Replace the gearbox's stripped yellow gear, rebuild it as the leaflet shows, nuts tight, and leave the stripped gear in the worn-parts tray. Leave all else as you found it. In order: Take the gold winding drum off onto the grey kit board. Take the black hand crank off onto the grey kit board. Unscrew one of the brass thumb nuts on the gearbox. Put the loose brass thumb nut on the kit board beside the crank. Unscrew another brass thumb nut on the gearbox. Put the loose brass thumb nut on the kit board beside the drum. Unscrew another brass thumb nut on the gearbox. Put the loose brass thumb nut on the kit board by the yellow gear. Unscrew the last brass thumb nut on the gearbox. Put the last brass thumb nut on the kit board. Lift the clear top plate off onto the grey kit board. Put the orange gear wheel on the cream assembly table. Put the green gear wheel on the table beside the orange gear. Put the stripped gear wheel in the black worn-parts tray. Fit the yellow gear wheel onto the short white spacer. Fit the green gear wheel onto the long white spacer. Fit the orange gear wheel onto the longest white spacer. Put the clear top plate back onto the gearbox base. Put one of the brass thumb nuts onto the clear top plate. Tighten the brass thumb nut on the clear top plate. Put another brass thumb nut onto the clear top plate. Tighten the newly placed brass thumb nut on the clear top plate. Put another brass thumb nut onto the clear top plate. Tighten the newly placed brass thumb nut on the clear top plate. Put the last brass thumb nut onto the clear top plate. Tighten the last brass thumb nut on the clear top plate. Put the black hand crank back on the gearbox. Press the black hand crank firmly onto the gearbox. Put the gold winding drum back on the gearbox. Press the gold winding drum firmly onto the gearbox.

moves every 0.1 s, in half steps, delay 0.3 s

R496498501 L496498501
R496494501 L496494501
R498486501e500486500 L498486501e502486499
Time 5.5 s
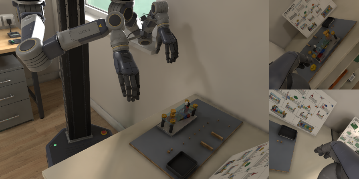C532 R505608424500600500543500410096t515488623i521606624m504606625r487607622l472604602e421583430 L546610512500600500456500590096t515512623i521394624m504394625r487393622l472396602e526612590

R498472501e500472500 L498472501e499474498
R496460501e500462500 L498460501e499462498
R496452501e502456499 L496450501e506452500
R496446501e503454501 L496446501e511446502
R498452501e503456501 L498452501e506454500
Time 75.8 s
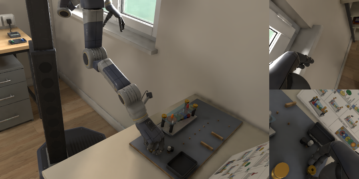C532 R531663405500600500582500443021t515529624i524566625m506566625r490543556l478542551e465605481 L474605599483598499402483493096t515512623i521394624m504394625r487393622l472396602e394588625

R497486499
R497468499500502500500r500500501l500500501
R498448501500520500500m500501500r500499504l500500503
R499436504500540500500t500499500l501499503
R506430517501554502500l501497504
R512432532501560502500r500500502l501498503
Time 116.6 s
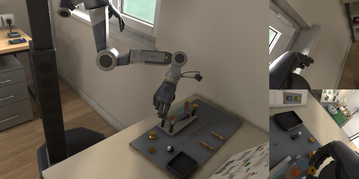C532 R545646439500600500459500409015t515532624i523562625m506562624r490540562l479539556e476603473 L474605599483598499402483492096t515512623i521394624m504394625r487393622l472396602e394588625

R500492494499404498500l500500498
R501494496499412498500r499501498
R501496496499426496500
R501496497499460496500m500496499l500501499
R500500500499488498500
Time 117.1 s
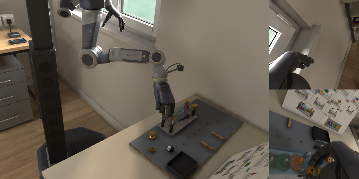C532 R545645439499600501548501412014t516532624i524562625m506561624r491540558l479540553e457605487 L474605599483598499402483493096t515512623i521394624m504394625r487393622l472396602e394588625

Rt500512496i499496499r500501499l500501499
hold
Rt501511497r500501499l500501499
Rr500502499
R499496498
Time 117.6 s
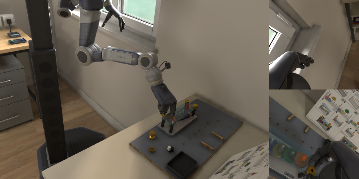C532 R545645439500600500569500428014t515532624i524561625m507562625r490541557l478541552e456605490 L474605599483598498402483493096t515512623i521394624m504394625r487393622l472396602e395588625

R499486498
R496476495t501514496i499495499m499495498
R484472485t501516495i499494498m499493497
R466474470i499493498
R449486453500498500500t501516495i499491497m500492497
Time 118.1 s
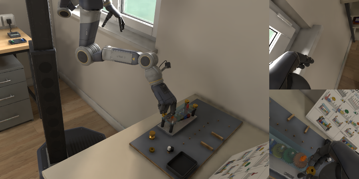C532 R545643439500600500569500428014t515532624i524562625m507562625r490543556l478542551e456605489 L474605599483598498402483493096t515512623i521394624m504394625r487393622l472396602e395588625

R435496439
R428500432500498500500
R431508434
R440532441500498500500
R454556455
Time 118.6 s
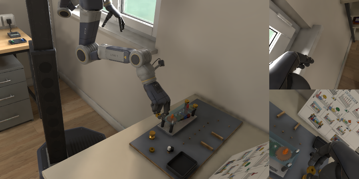C532 R532639427500600500570500428013t515533624i524561625m506562625r490543556l478542551e455605494 L474605599483598498402483493096t515512623i521394624m504394625r487393622l472396602e394588625

R474574475
R488578491
R495566498498498501500
R498548501
R498528501500500500500
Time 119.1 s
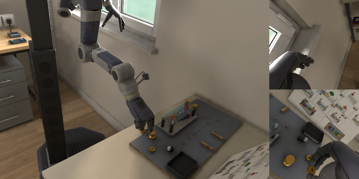C532 R520653415500600500571500429013t515533624i524561625m506562625r490543556l478542551e456605495 L474605599483598499402483493096t515512623i521394624m504394625r487393622l472396602e394588625

R498512501
R500504500
hold
hold
Rt501514495i498493498
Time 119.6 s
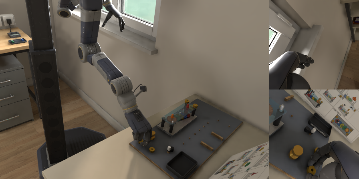C532 R520662415500600500571500430013t515533624i524561625m506562625r490543556l478542551e456605495 L474605599483598499402483493096t515512623i521394624m504394625r487393622l472396602e394588625

Rt501506498i499497499m500497499
Rt500499500i500501500m500501500
Rt500499500i501502500m500502500
Rt500498500i500503500m500503500
Rt500497500i500504500m500504500
Rt500497500i500503500
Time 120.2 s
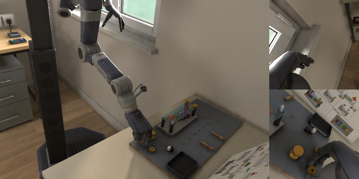C532 R520662415500600500571500430016t516531624i524562625m506563625r490543556l478542551e456605495 L474605599483598499402483493096t515512623i521394624m504394625r487393622l472396602e394588625

Rt500497500i500501500
R497498499
R497488499
R497472499t500499500i500501500r500499502l500499501
R500452500500506500500r500498506l501498506
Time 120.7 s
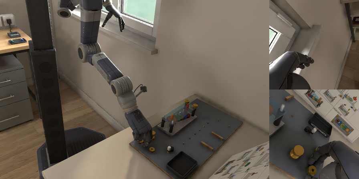C532 R520662415500600500571500430023t515528624i524566625m506567625r490543556l478542551e456605495 L474605599483598499402483493096t515512623i521394624m504394625r487393622l472396602e395588625

R503434501500514500500t500499500r500499505l500499504
R516424513500520500500i499501500r500499503l500499503
R536424527500522500500r500498503l500500502
R553444540500522500500r500498504
R570470551502524499500
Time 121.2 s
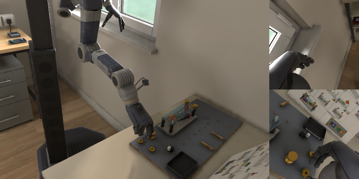C532 R521650415500600500566500425025t515527624i524567625m506567625r490541561l478540555e455605495 L474605599483598499402483493096t515512623i521394624m504394625r487393622l472396602e395588625

R578488557502526499500l500500502
R581496558500528500500r500501501
R579498558500528500500r500501501
R579500558502530499500l501500501
R580500560502530499500
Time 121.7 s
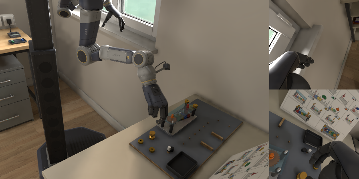C532 R539640429500600500547500412026t515527624i523567625m506567625r490539565l478540558e459606486 L474605599483598499402483493096t515512623i521394624m504394625r487393622l472396602e394588625

R580498560500528500500
R579498558500528500500l500499501
R579498558501526497500
R577498559501524497500
R574498556502524499500e600452506
